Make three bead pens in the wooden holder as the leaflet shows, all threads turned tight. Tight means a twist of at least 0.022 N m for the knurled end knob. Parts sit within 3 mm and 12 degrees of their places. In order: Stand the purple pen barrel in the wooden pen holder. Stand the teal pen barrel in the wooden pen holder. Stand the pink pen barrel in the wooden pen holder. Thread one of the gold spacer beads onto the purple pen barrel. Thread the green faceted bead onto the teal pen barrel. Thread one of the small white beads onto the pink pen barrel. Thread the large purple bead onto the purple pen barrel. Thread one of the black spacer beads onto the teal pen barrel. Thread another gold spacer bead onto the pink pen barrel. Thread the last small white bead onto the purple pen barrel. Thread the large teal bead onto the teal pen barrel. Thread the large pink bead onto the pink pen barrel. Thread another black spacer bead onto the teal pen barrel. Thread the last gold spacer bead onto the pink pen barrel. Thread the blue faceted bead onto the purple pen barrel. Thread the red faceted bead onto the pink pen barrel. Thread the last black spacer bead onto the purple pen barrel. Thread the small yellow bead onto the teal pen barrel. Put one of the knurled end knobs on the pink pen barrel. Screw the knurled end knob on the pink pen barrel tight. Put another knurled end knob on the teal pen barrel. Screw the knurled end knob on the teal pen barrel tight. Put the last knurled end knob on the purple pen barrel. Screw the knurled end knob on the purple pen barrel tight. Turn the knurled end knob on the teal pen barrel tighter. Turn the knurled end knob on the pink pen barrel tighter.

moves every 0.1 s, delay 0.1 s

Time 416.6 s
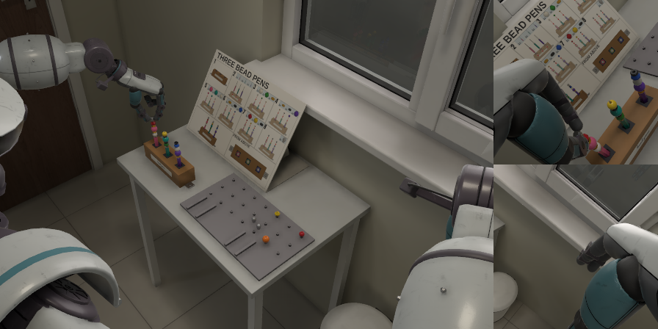C542 R591664379499600499564501577119t521486652i530630654m506630655e523628259 L431734568504600502403504475001t523458652i525429655m509444587e304667514

Lt498489497i502511496
Lt498489497i504512496
Lt498488497
Lt498487497i504512496
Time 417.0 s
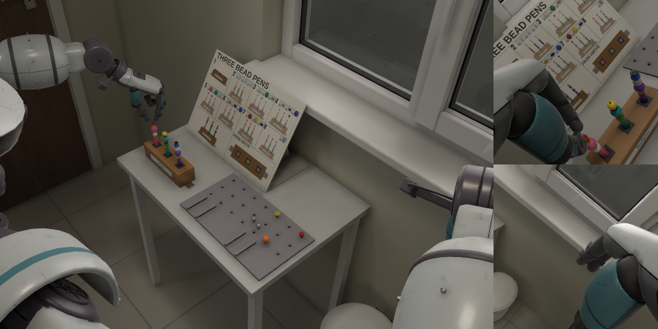C542 R591664379499600499564501577119t521486652i530630654m506630655e523628259 L431734568504600502403504475000t521457653i525430655m509444587e304667514

Lt499486497i503513496
Lt501487498
Lt502487498i501512497
Li500511497
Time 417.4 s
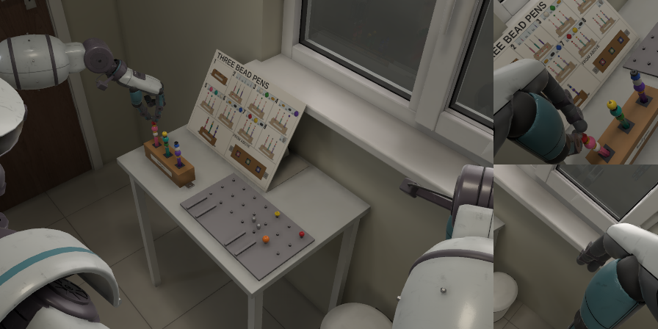C542 R591664379499600499564501577119t521486652i530630654m506630655e523628259 L431734568504600502403504475000t514453653i532434655m509444587e303667514

Lt497500500i504499500
Lt494504501i506494501
Lt494507501
Lt500508500i500491501
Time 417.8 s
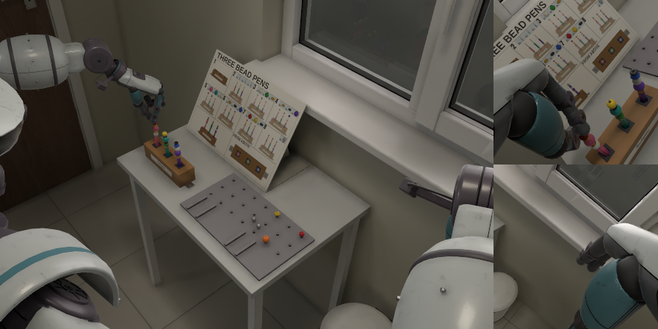C542 R591664379499600499564501577119t521486652i530630654m506630655e523628259 L431734568504600502403504475000t511450653i535438654m509444587e303667514

Lt508509500i493492500
Lt513508500i488492500
L500500500t511504500i489496500
Lt507498499i493503499
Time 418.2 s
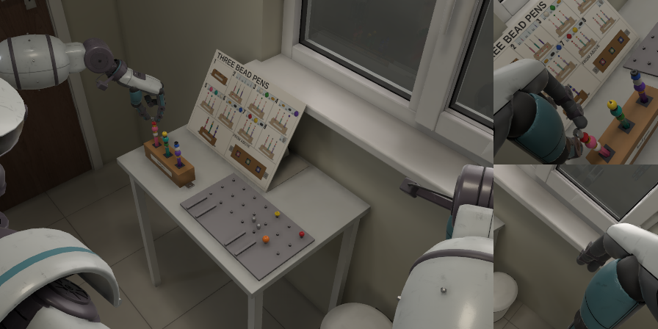C542 R591664379499600499564501577119t521486652i530630654m506630655e523628259 L431734568504600502403504475004t516460653i531427655m509444587e304667514

Lt504491498i499510498
Lt502487497i501514497
Lt499488497i502512497
hold
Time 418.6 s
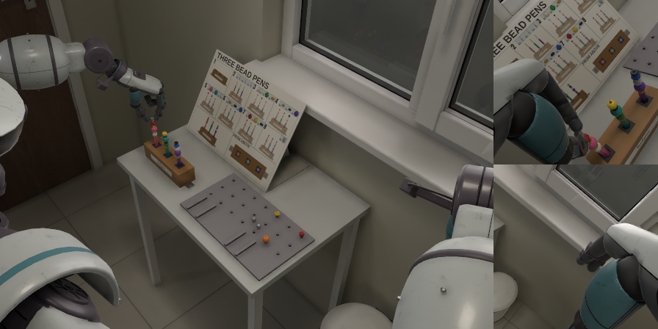C542 R591664379499600499564501577119t521486652i530630654m506630655e523628259 L431734568504600502403504475001t523458653i524430654m509444587e304667514

Lt498488497i503511496
Li504512496
Lt498487498i504512497
Lt499486498i504512497
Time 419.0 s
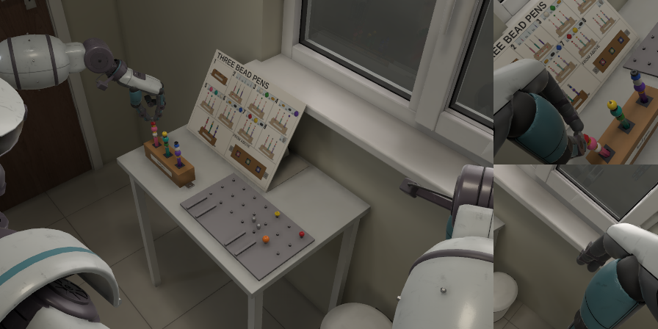C542 R591664379499600499564501577119t521486652i530630654m506630655e523628259 L431734568504600502403504475000t519457653i526431655m509444587e304667514

Lt500486498i503513497
Lt501486497
Li500512496
Lt498499500i502501500
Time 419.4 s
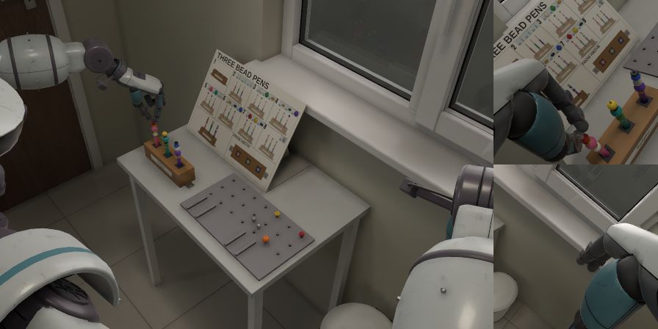C542 R591664379499600499564501577119t521486652i530630654m506630655e523628259 L431734568504600502403504475000t514454653i533434655m509444587e304667514

Lt496502500i504498500
Lt496503500i504496500
L500501500t499505500i501494500
Lt505508500i495492500
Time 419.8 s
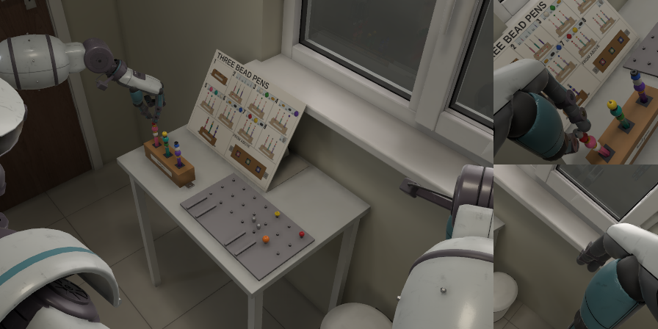C542 R591664379499600499564501577119t521486652i530630654m506630655e523628259 L431734568504600502403504475000t509453653i537435655m509444587e304667514

Lt511509500i489492500
Lt513507500i489494500
Lt509501500i492500500
Lt505493499i497507499
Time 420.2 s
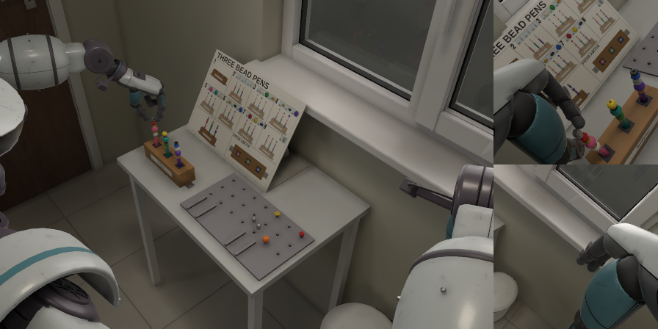C542 R591664379499600499564501577119t521486652i530630654m506630655e523628259 L431735568504600502403504475006t518461653i528426655m509444587e304667514

Lt502487498i500513498
Lt499487498i502514497
hold
Li503512496
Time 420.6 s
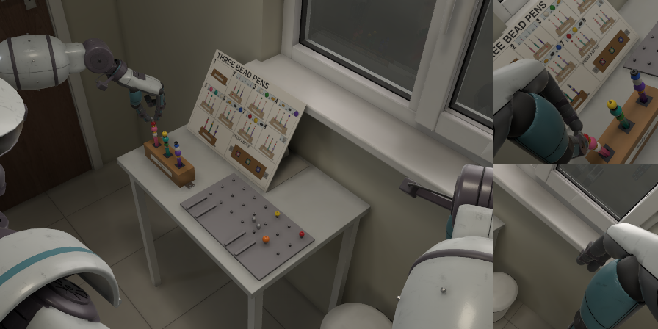C542 R591664379499600499564501577119t521486652i530630654m506630655e523628259 L431735568504600502403504475000t522458653i524430655m509444587e304667514

Lt499488497
Lt499487497i504512496
Lt499486497i504512496
hold
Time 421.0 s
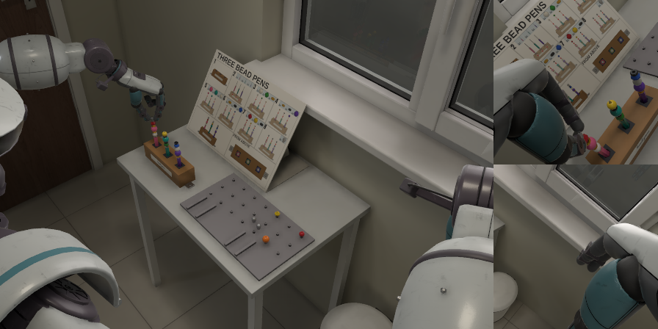C542 R591664379499600499564501577119t521486652i530630654m506630655e523628259 L431735568504600502403504475000t519457653i527431655m509444587e303667514

Lt500486497i502513496
Li501512497
Lt496499501i503500501
Lt494503501i505494502
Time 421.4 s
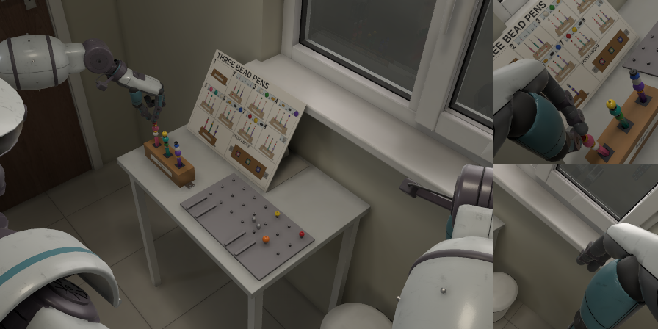C542 R591664379499600499564501577119t521486652i530630654m506630655e523628259 L431735568503600502403504475000t516449652i532441653m509444587e303667514

Lt492505501i506492502
Lt496505500i504493501
Lt502507500i498492501
Lt509508500i492492500
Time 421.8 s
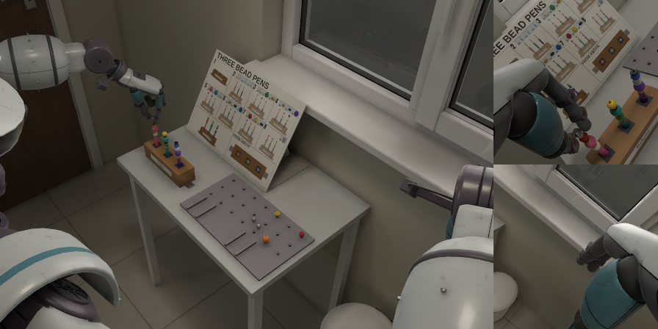C542 R591664379499600499564501577119t521486652i530630654m506630655e523628259 L431735568503600502403504475000t509453653i537434655m509444587e304667514

L500500500t513508500i488493500
Lt510504499i490498499
Lt506497499i495504499
Lt503489498i499511498
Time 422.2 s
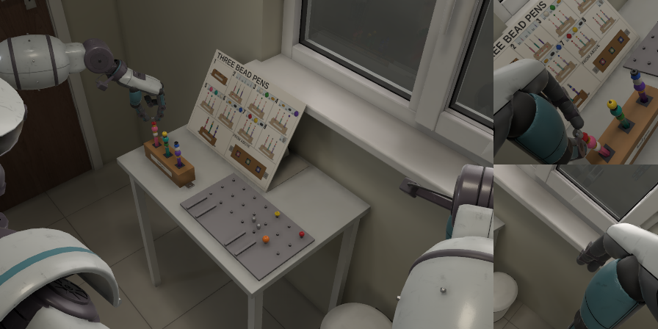C542 R591664379499600499564501577119t521486652i530630654m506630655e523628259 L431735568504600502403504475006t521461653i526426655m509444587e304667514

Lt502486497i501513497
Lt499488497i502512497
hold
Lt498488497i503512496
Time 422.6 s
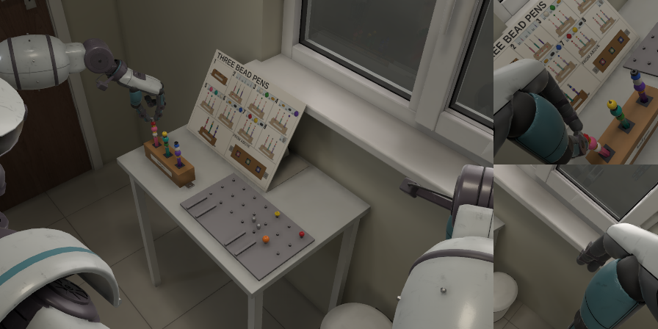C542 R591664379499600499564501577119t521486652i530630654m506630655e523628259 L431735568504600502403504475000t523458653i524430655m509444587e304667514

Li504512496
Lt498487497
Lt498486497i504513496
hold
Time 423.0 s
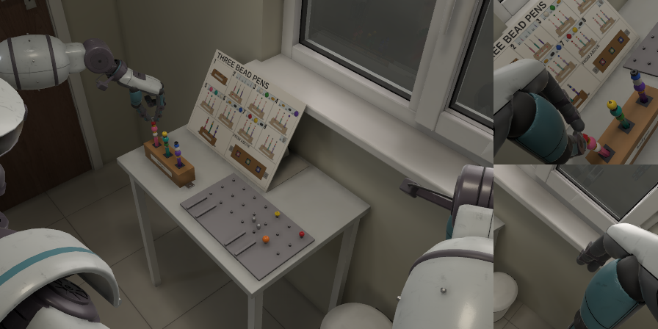C542 R591664379499600499564501577119t521486652i530630654m506630655e523628259 L431735568504600502403504475000t519456653i528431655m509444587e304667514

Lt500487498i502512497
hold
Lt493502501i505494503
Lt490505501i506491503
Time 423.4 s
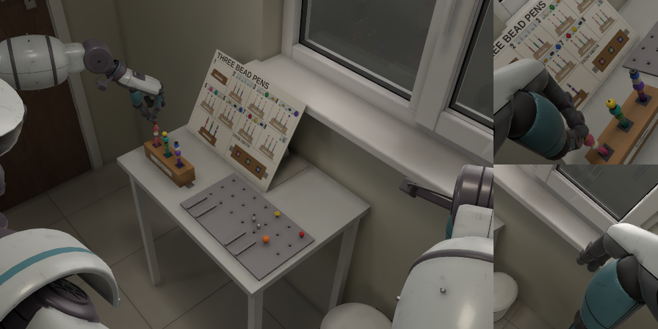C542 R591664379499600499564501577119t521486652i530630654m506630655e523628259 L431735568503600502403504475000t518449652i531443652m509444587e303667514

Lt491506500i506490502
Lt498507500i501491501
Lt507508500i495491500
Lt512508500i489492500
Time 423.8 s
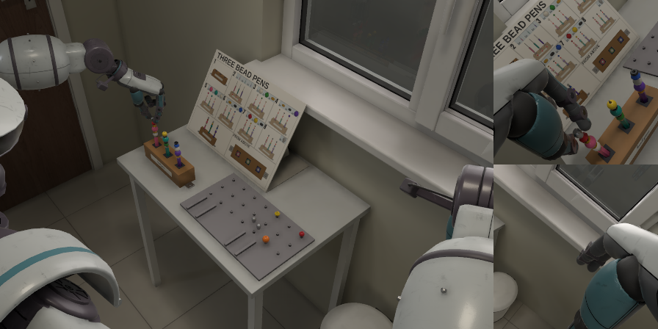C542 R591664379499600499564501577119t521486652i530630654m506630655e523628259 L431735568503600502403504475000t508454653i537433655m509444587e304667514

Lt513506500i489495500
Lt508500499i493501499
Lt505492499i498509499
Lt502487498i501513498
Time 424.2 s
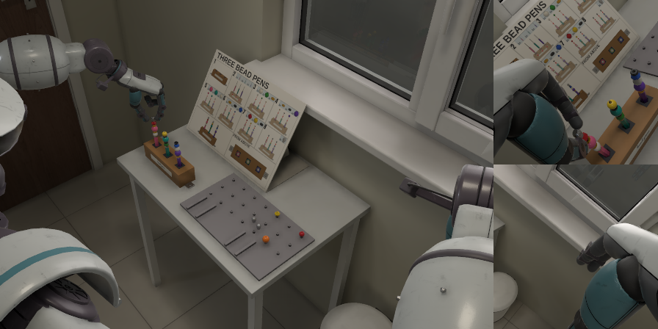C542 R591664379499600499564501577119t521486652i530630654m506630655e523628259 L431735568504600502403504475006t521462653i526426655m509444587e304667514

Lt499488497i502513497
Lt498489497
Lt498488497
Lt498488497i503512496
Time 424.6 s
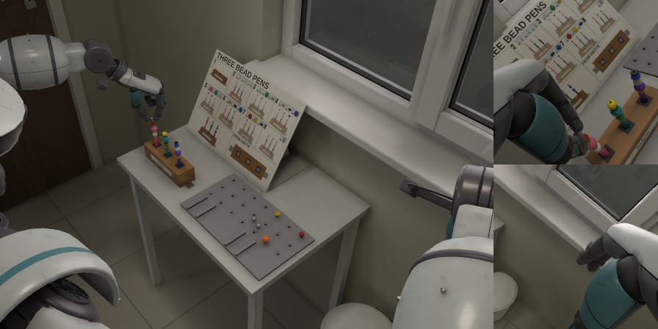C542 R591664379499600499564501577119t521486652i530630654m506630655e523628259 L431735568504600502403504475000t522458653i525430655m509444587e304667514

Lt498487497i504512496
Lt497486497i504513496
Li503513496
Lt500488498i502511497
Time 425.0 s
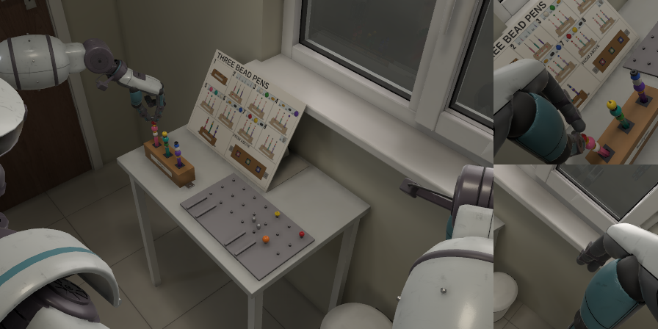C542 R591664379499600499564501577119t521486652i530630654m506630655e523628259 L431735568504600502403504475000t518454653i529434654m509444587e304667514

hold
Lt494501501i504494503
Lt491504501i505492503
Lt491505500i507491502
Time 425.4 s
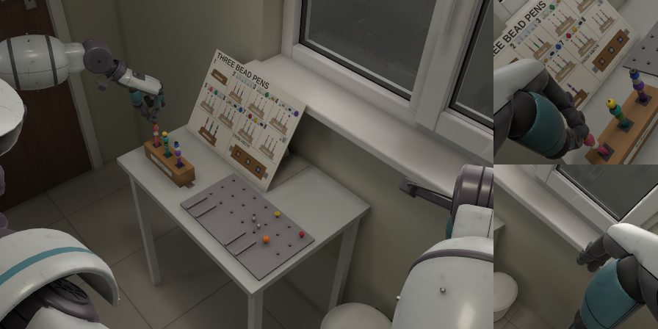C542 R590664379499600499564501577119t521486652i530630654m506630655e523628259 L431735568503600502403504475000t517449653i532443652m509444587e303667514

Lt496505500i503492501
Lt504507499i497492500
Lt510509500i490492500
Lt513507500i488494500
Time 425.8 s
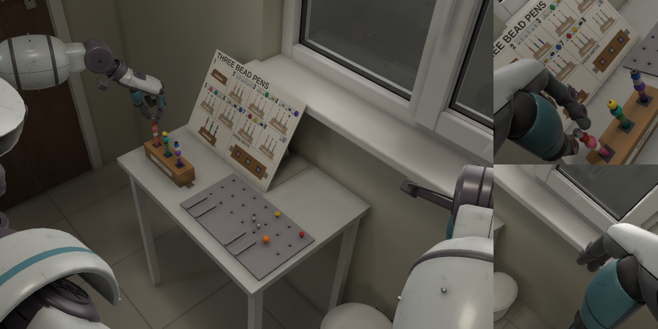C542 R591664379499600499564501577119t521486652i530630654m506630655e523628259 L431735569503600502403504475000t509455653i536431655m509444587e304667514

Lt510503500i491499500
L500501500t506495499i496505499
Lt503488498i500512498
Lt502486497i502513497
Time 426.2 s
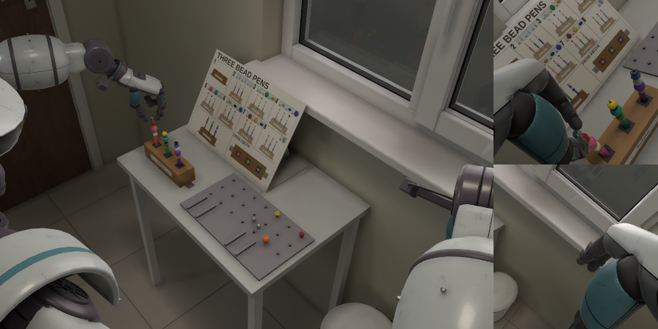C542 R591664379499600499564501577119t521486652i530630654m506630655e523628259 L431735568504600502403504475006t522461653i525426655m509444587e304667514

Lt498489497i502512497
Lt498489497
Lt497488497i503512496
Li504512496
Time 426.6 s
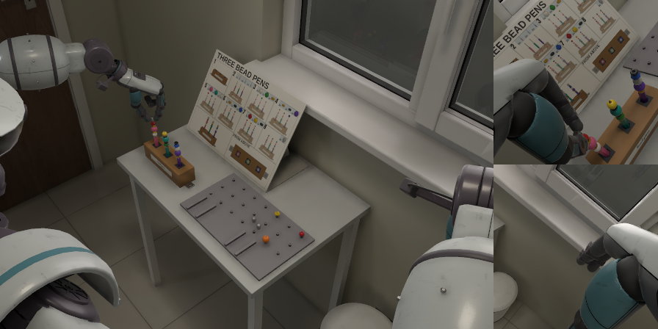C542 R591664379499600499564501577119t521486652i530630654m506630655e523628259 L431735568504600502403504475000t522457653i525430655m509444587e304667514

Lt497487497i504512496
Lt497486497i503513496
Lt499487498i503512497
Li502510498
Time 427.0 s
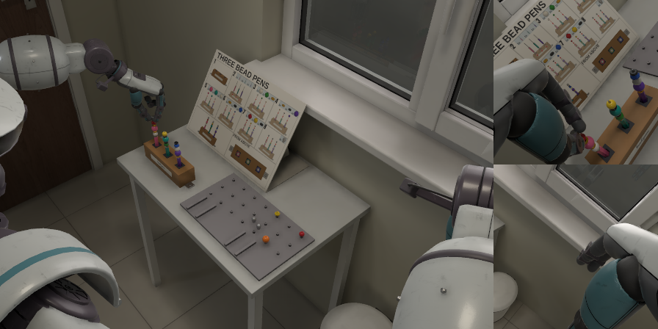C542 R591664379499600499564501577119t521486652i530630654m506630655e523628259 L431735568504600502403504475000t517453652i529435654m509444587e304667514

Lt500490499
Lt492503500i504494502
Lt490505500i506491502
Lt493506500i506490502
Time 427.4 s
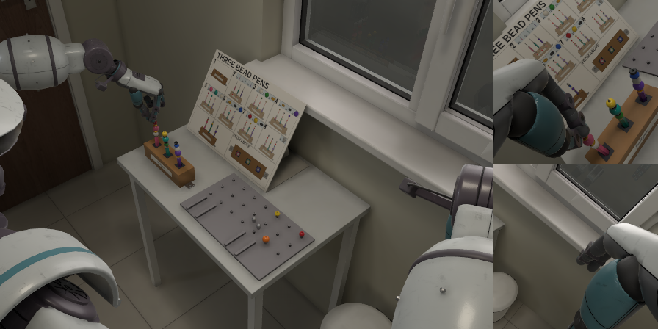C542 R590664379499600499564501577119t521486652i530630654m506630655e523628259 L431735568503600502403504475000t515449653i532442653m509444587e303667514

Lt500507500i500491501
Lt508508500i493492500
Lt512508500i488493500
Lt512505500i490496500
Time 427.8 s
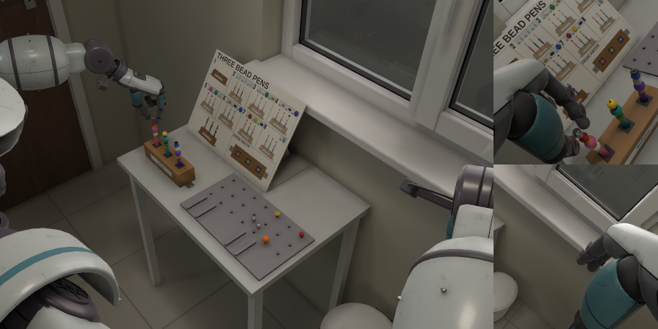C542 R591664379499600499564501577119t521486652i530630654m506630655e523628259 L431735569503600502403504475000t512457653i534430655m509444587e304667514

Lt507498499i494503499
Lt504491498i499510498
Lt502487497i501514497
Lt499488498i502512497
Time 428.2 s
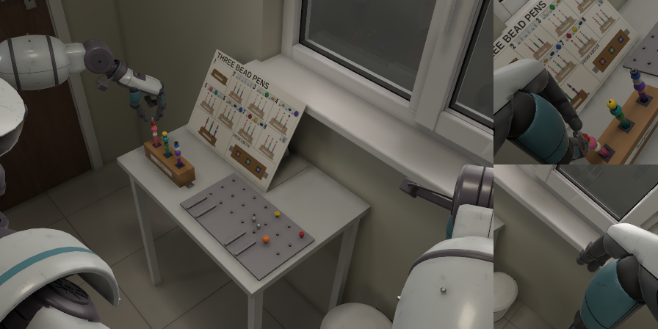C542 R591664379499600499564501577119t521486652i530630654m506630655e523628259 L431735568504600502403504475004t523460652i525428655m509444587e304667514

Lt498489498
Lt498488497i503511496
Lt498488497i504512496
Lt497487497
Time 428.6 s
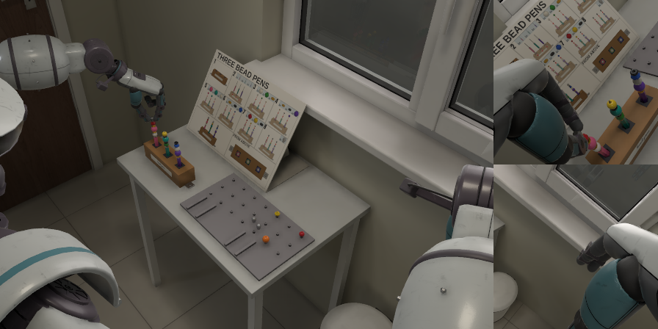C542 R591664379499600499564501577119t521486652i530630654m506630655e523628259 L431735568504600502403504475000t522457653i525430655m509444587e304667514

Lt497486497i503513496
Li503512497
Lt500488498i502510498
hold
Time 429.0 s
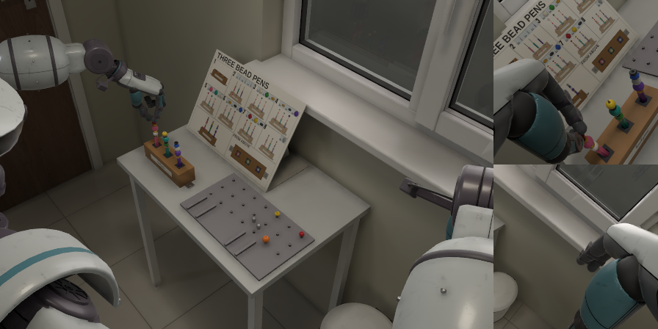C542 R591664379499600499564501577119t521486652i530630654m506630655e523628259 L431735568503600502403504475000t517451652i530439653m509444587e303667514

Lt493502501i503495502
Lt491504500i506492502
Lt491505500
Lt497506500i502492501
